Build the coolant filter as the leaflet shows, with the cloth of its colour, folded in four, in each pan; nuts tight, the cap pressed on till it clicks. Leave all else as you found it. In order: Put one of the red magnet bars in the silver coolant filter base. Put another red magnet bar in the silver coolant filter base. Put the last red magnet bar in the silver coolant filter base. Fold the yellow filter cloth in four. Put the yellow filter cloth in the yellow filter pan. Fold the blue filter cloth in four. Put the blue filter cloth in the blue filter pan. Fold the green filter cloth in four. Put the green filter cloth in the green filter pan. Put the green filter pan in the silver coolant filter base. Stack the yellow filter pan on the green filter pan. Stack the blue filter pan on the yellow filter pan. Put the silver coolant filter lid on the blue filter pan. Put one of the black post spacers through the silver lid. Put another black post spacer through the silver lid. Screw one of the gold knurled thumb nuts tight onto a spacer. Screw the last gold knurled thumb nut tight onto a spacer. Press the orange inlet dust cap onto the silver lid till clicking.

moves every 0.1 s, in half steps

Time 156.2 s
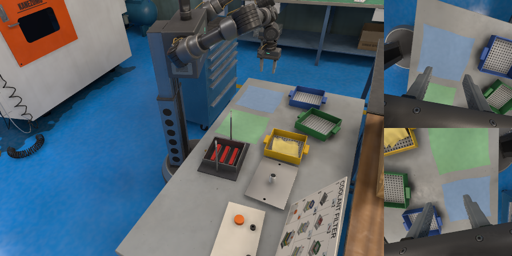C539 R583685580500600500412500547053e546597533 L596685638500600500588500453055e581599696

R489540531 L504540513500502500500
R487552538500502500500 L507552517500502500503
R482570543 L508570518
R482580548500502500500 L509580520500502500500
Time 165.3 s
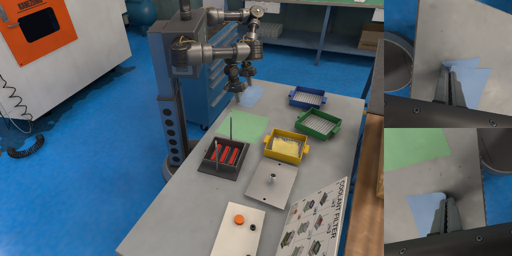C539 R551756619520597488416523548002e564655584 L577756664520597488585477452002e588656719

R482490510501500504500 L482492510503500503500
R482496510501500504500 L482496510503500503500
R484502509 L484500509
R485506507 L486504509
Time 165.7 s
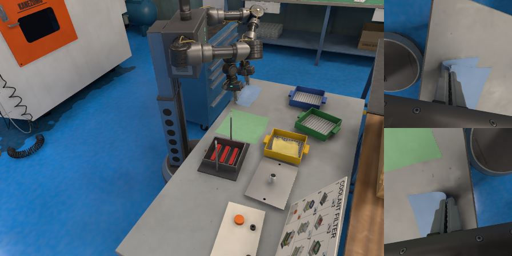C539 R548755621518598490415521549002e563655586 L574755666518598490585479451002e588655719

R487508506 L487508506
R489508506 L489510506
hold
hold
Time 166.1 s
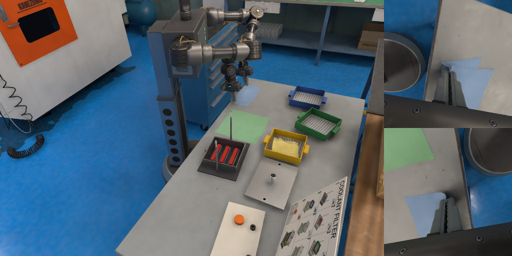C539 R546757622518598490415521549002e563657588 L572757667518598490585479452002e588657720

hold
hold
R505490496501500502500 L507488496501500502500
R514478491501500504500 L514478491501500504500
R520468485504500507500 L521468487504500505500e509458482
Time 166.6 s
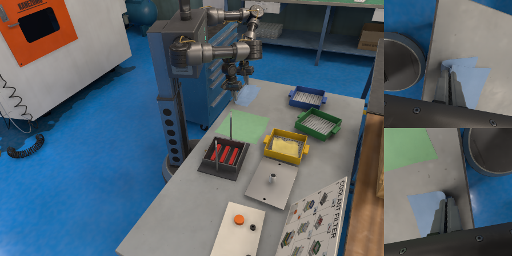C539 R547755621517598490415519549002e564655585 L573755667517598490585481451002e588654719

R526464483504500507500 L527464485504500507500e509450482
R529462480505500509500 L530460482505500509500e508450485
R532460481505500509500 L532460481505500509500
R534460481505500509500 L534460483505500509500
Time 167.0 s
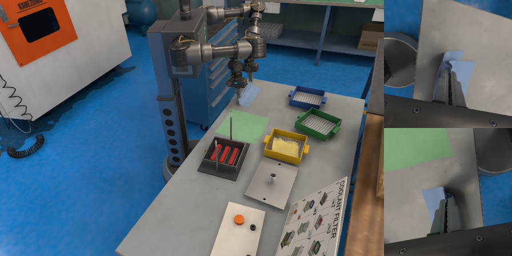C539 R553747617511599494414513549002e566647574 L579747663511599494586487451002e590645716

R534462481504500507500 L536462480504500507500
R533462479504500507500 L536462480504500507500
R535462478505500509500 L536462480505500509500
R538462479505500509500 L535462478505500509500
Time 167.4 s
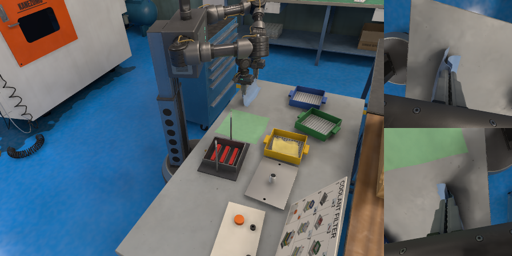C539 R559740614506600496413507549002e566640563 L585740660506600496587493451002e590637713

R537464478504500507500 L537464478504500507500
R539468477504500505500 L541468476504500505500
R541474476504500505500 L541474476503500503500
R541480476 L541480476
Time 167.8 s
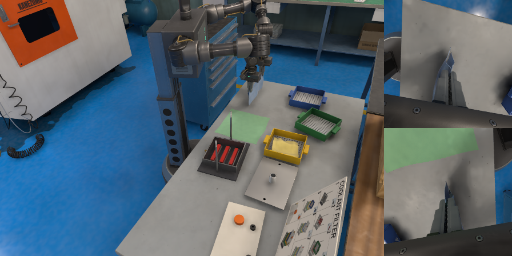C539 R568732609501600500413500549002e565635554 L595732654501600499587499450002e591632707

R541484476 L539484477
R539488477 L539488479
R537490478 L539490479500500500500e501492470
R537492478 L537492478e500490468
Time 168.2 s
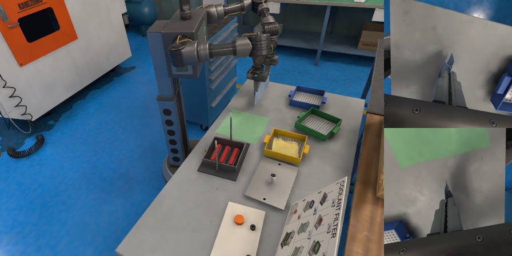C539 R577729604500600500413500549002e564633550 L603729650500600500587500450002e591631702

R535494478 L535494478
R530496482 L530496482
R523498486 L524498488
R513500494 L513500494
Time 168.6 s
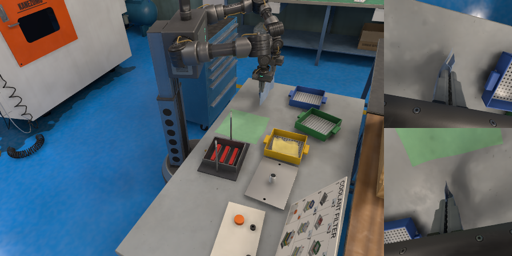C539 R583728600500600500413500549002e563632549 L609728646500600500587500450002e591630697

hold
hold
hold
hold
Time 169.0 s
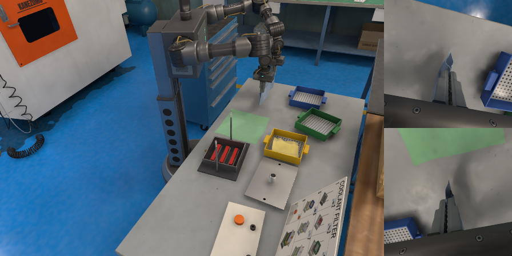C539 R584728600500600500413500549002e563632549 L610728646500600500587500450002e591630697

hold
hold
hold
R487498506 L488498508
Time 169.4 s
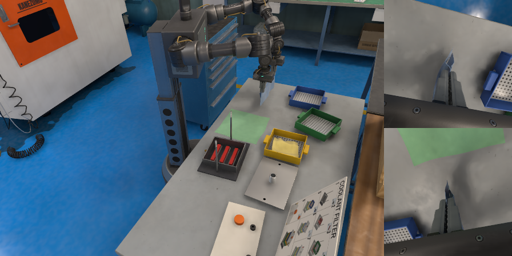C539 R584728600500600500413500549002e563632549 L610728646500600500587500450002e591630697

R475498514e501492508 L475498514
R464496520 L467496521
R459496524 L461498523
R455498525 L456498527
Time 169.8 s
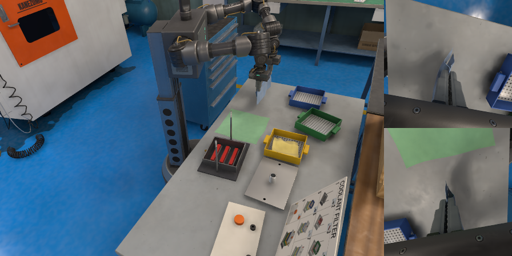C539 R577728603500600500413500549002e564631550 L603728649501600500587499450002e591630702

R454500525 L454498525
R454500525 L454498525
R455500525 L455500525
R459502524 L457502524
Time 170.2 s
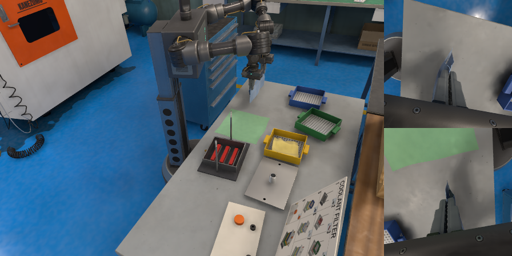C539 R568728609500600500413500549002e564632554 L594728655501600500587499450002e590630708

R459502522 L459502524e497498516
R461504521 L461504523e497496516
R462504521 L462506521
R468508519 L468508517
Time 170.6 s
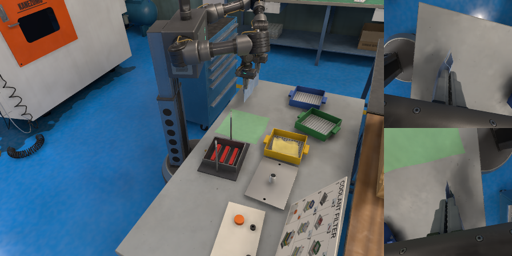C539 R560729613500600500413500549002e565633559 L586729659501600500587499450002e590629712

R477512514 L477512514
R491518505501500502500 L493518504501500502500
R505522496 L505522496
R513522489501500504500 L514522491503500503500
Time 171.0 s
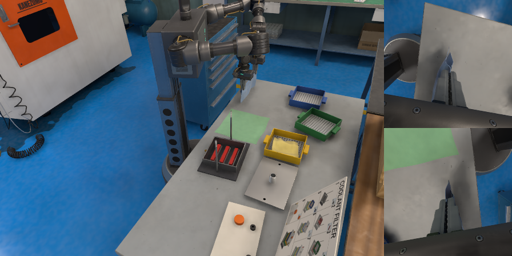C539 R557731615500600500413500549002e565636561 L583731661500600500587500451002e590632713

R517520488 L518520490
R517518488503500503500 L518518490503500503500
R522516489503500503500 L520514489501500504500
R523514486504500505500 L523512486502500506500
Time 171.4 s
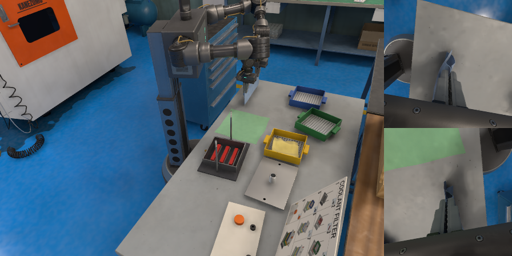C539 R561736612497600502413496549002e565640557 L587736659497600502587504450002e591635709

R523512486502500508500 L523514486504500505500
R523514486504500507500 L523514486504500505500
R523516486504500505500 L523514486504500505500
R523518486504500505500 L523516486504500507500
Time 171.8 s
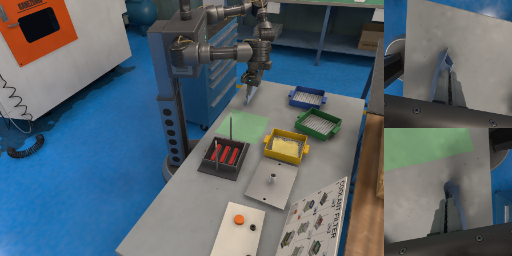C539 R566739610492600504413491549002e565642553 L592739656493600504587508451002e592638704

R521518487504500507500 L521520487504500507500
R521518487504500507500 L521520487504500507500
R521520487505500509500 L521520487504500507500
R521520487504500507500 L522520489504500507500
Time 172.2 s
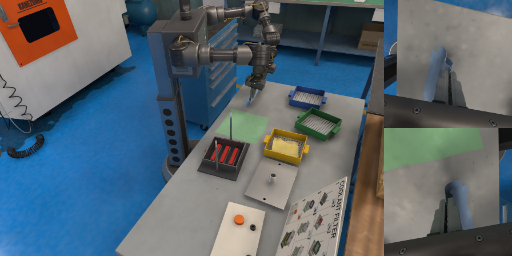C539 R570742607488599507414486549002e564645550 L596742653488599507586514451002e592641697

R520522489504500507500 L520522489504500507500
R518520490504500507500 L520520489504500507500
R518520490504500507500 L520518489504500505500
R517518488504500505500 L518518490504500505500
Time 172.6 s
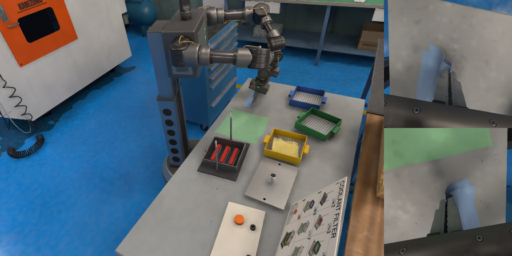C539 R575747605482598511415479548002e564649549 L601747651482598510585521451002e592645690

R517518488504500505500 L516518491504500505500
R518516490 L516518491504500505500
R516516491502500506500 L516516491504500505500
R516516491502500506500 L516518491504500505500
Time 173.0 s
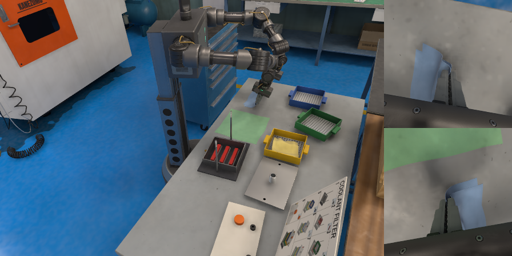C539 R578751603478597513416475548002e564652550 L605751649478597513584525452002e592649683

R516516491504500505500 L518516490
R516516491503500503500 L518518490503500503500
R516518491501500504500 L516516491504500505500
R516516491501500504500 L514516491
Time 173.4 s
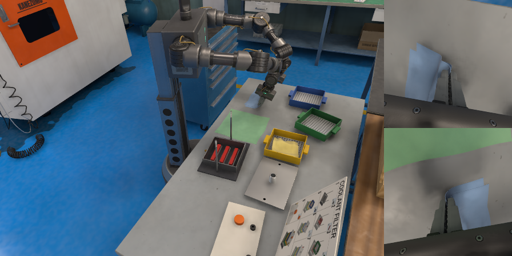C539 R582755601475596514417471547002e564655552 L608755647475596515583529453002e590653674

R514514491503500503500 L514514491501500504500
R509508495 L509510495
R502504499501500502500
R500500500
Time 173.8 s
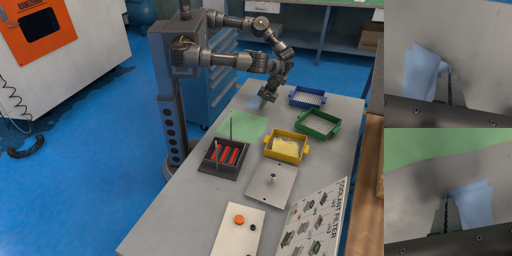C539 R584757599473595516417469547002e564656553 L610757645473595515583531453002e588656669

hold
hold
R500498500500500500511 L500498500500500500510
R499498498500500500523 L500498500500500500523
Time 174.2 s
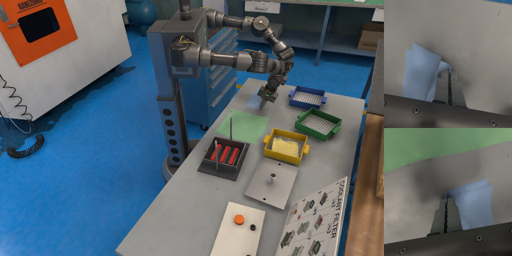C539 R584757600473595515417469547006e564656553 L610757646473595515583531453002e588656669

L500496500
R498498501
hold
R500498500
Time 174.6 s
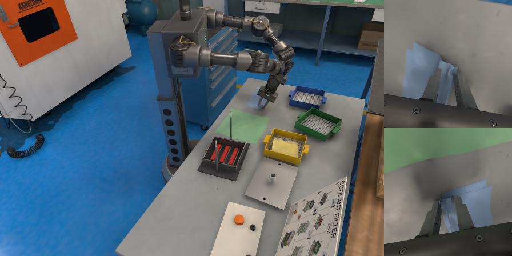C539 R584756599473595515417469547025e564656553 L610756646473595515583531453025e588656669

hold
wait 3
R506486498500500500506 L505484496500500500506
R511470494500500500510 L510466493500500500510
R512454492 L512458492
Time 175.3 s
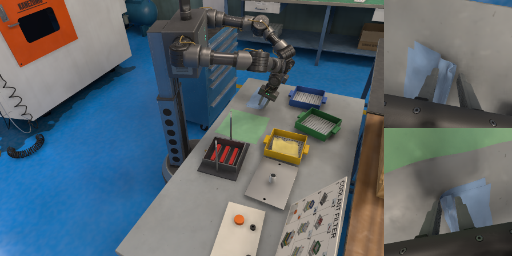C539 R585754599473595515417469547025e564654552 L611754645473595515583531453033e588654668

R508446491 L508460493500502500500
R498440492496500495500 L501466496495508497500
R486436490494500489500 L492472494489516493500e514452544
R477442486491500486500 L487478494486524490500e515454552
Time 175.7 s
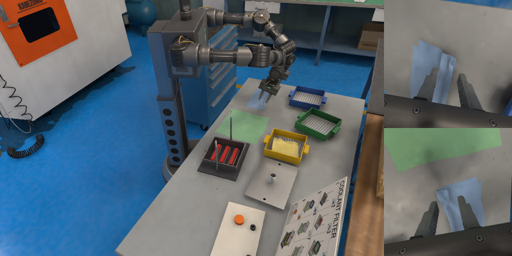C539 R585743597476596514417472547035e564644547 L612747644475596514581528449035e590647672

R472452486491500486500 L485482492486530488500
R472462484491500484500e490458470 L482486491485532486500
R473466481491500484500e490460476 L484488490485532486500
R473470481491500486500e490466476 L482492489487532487500
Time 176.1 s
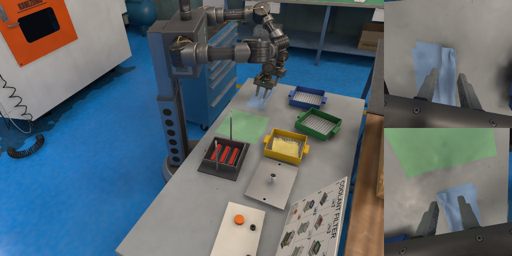C539 R579733594488599507414486549035e562636540 L609743642488599507568513428035e592640682

R473470481492500488500e491470478 L482494489488532489500
R473472481493500490500e491470486 L482496489491534490500
R473470481493500490500 L482496489493534490500
R473468481495500491500 L482496489493534492500
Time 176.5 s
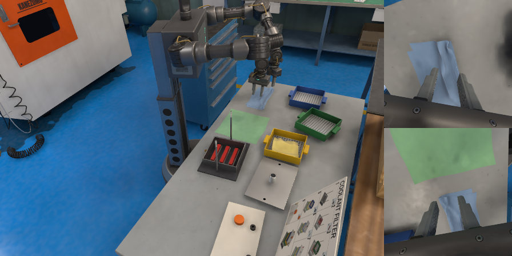C539 R574727590496600502413495550035e560629537 L605742640496600503552504415035e592636686

R477462480496500493500 L482496489494536496500
R478458478 L480500490497536497500
R480456477500496500503 L477500488499536498503
R485454473501494502500 L477500488500536500500
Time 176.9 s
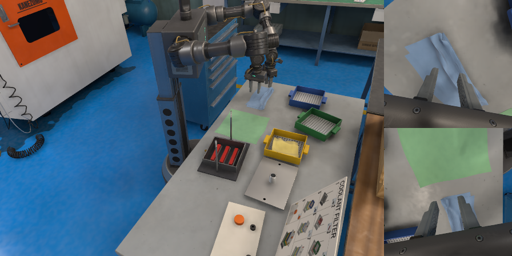C539 R570719586501600500413501549035e556622532 L601742637500600500529500404035e592635685

R490456470501492502505 L479500486500538500508
R495454466500490500500 L479500486500538500500
R497454465500488500504 L479500486500536500505
R500456462500488500500 L479500488500536500500
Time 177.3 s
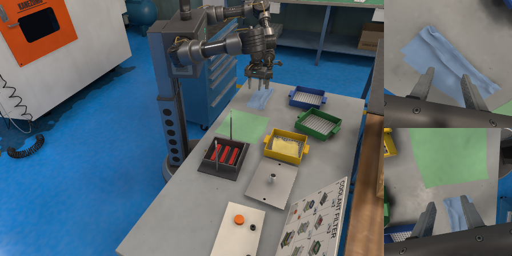C539 R568708578500600500409500542044e551615525 L596742634500600500499500400048e591633682

R502456460498486501504 L479500488500536500506
R505458458498484501500 L479500488500536500500
R509458457500482500504 L479500486500536500506
R510460459500482500500e468472472 L481498487500534500500
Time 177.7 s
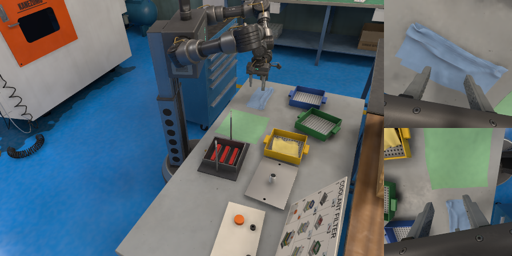C539 R569700571500600500406500534052e544609518 L592742632500600500476500403060e590632679

R511464461500484500500e469464483 L483498487500532500503
R510470467500488500500e474468490 L486500490500526500500
R508476474500490500503 L489500493500520500500
R507484483500492500500 L492500494500514500500
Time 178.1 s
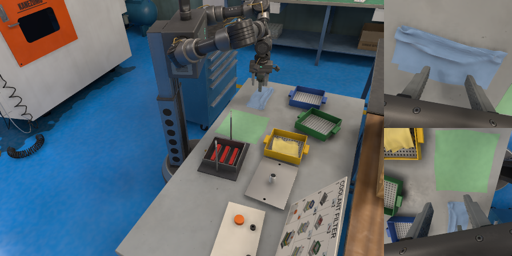C539 R571693563500600500403500523055e539604514 L589742629500600500456500410063e590631676

R506490487 L496500495500510500500
R502494493498498501500
R499498498
hold
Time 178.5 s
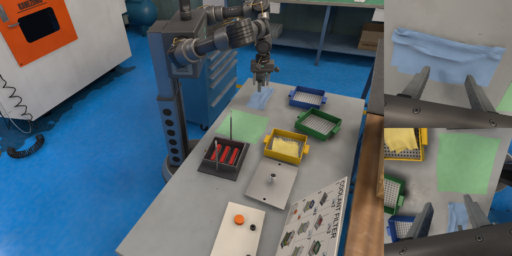C539 R572691561500600500402500520055e538603514 L588742628500600500450500413063e589631675

hold
L500512500
R500500500 L502526499e506534504
L504536499e507550508
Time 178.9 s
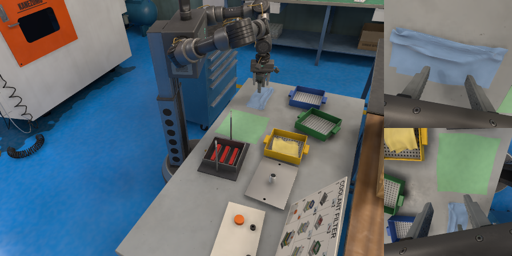C539 R572692561500600500402500520055e538603514 L589744628500600500450500413063e590634675

L504540501
L503540501
L502536499
L499530498
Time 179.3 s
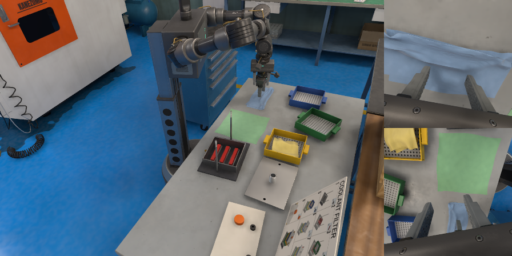C539 R572692561500600500402500520055e538603514 L589752629500600500451500413063e590642675

L499524498e501530502
L500518500e501530510
L501514502e501526510
L500510500
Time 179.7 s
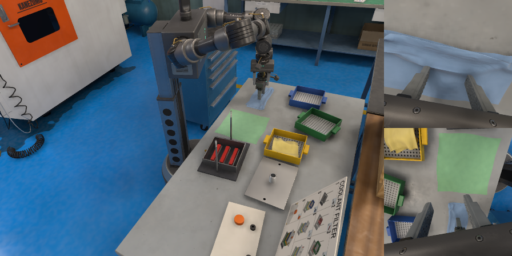C539 R572692561500600500402500520055e538603514 L589756628500600500450500413063e591648676

L498510501
L498510501
L500510500
hold
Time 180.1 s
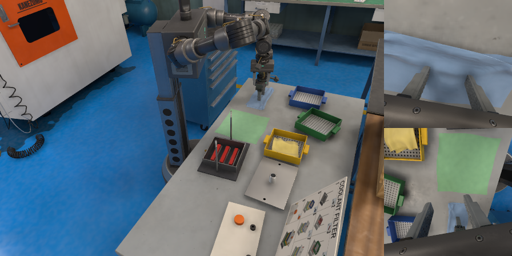C539 R572692561500600500402500520055e538603514 L589759628500600500451500413063e590650676

hold
hold
hold
L502500499500500500494
L502500499500500500490
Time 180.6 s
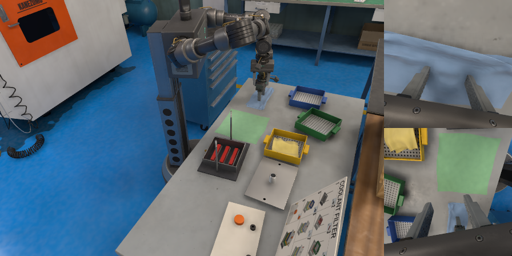C539 R572692561500600500402500520055e538603514 L590759628500600500451500413062e590650676

L502500499500500500490
L502500499500500500490
L501500497500500500490
L501500497500500500490
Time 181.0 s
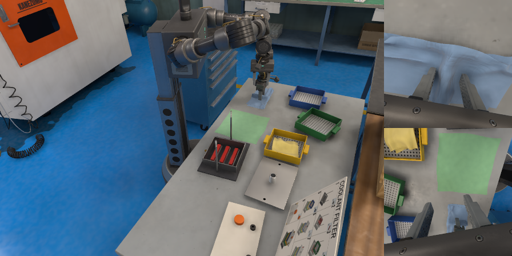C539 R572692561500600500402500520055e538603514 L590759628500600500451500413042e590650676

L502500499500500500491
L502500499500500500490
L502500499500500500493
L502500499500500500490
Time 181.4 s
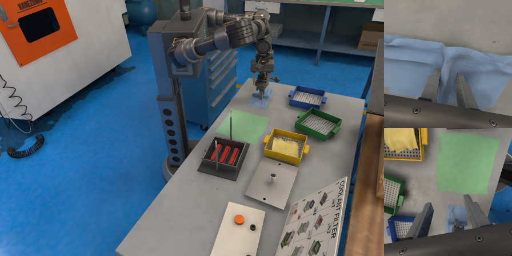C539 R572692561500600500402500520055e538603514 L590759628500600500451500413022e590650675

L502500499
L501500497500500500490
L501500497
L502500499500500500494
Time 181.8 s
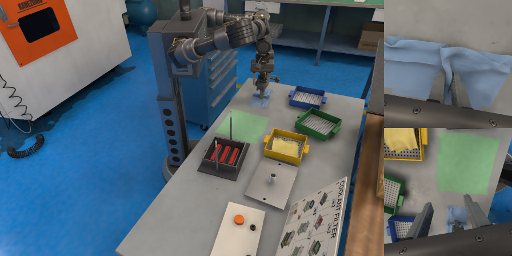C539 R572692561500600500402500520055e538603514 L591759627500600500451500413013e590650675

L504500499500500500494
hold
hold
hold
hold
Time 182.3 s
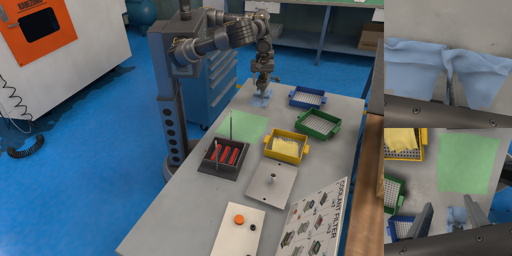C539 R572692561500600500402500520055e538603514 L591759627500600500451500413007e590650675

L500492500
L500482500
L500476500
L500474500
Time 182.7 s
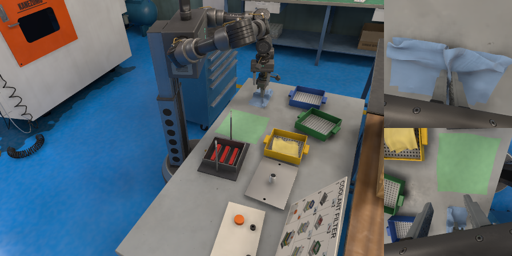C539 R572692561500600500402500520055e538603514 L591755627500600500451500413006e590648675

L500474500
L500474500
L500476500
L500480500
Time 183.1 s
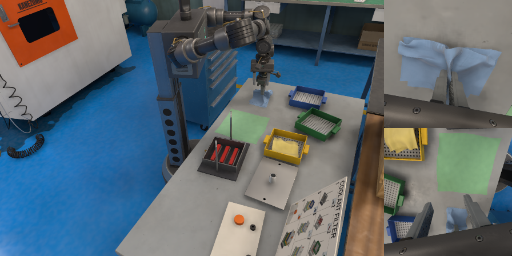C539 R572692561500600500402500520055e538603514 L591750627500600500450500413006e591644676

L501488502
hold
L500498500
hold
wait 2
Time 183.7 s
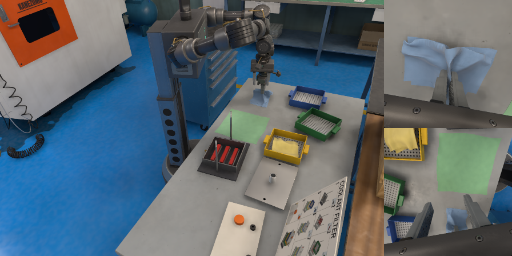C539 R572692561500600500402500520055e538603514 L591749627500600500451500413006e591643677

L500484500
L500468500
L500454500
L500448500
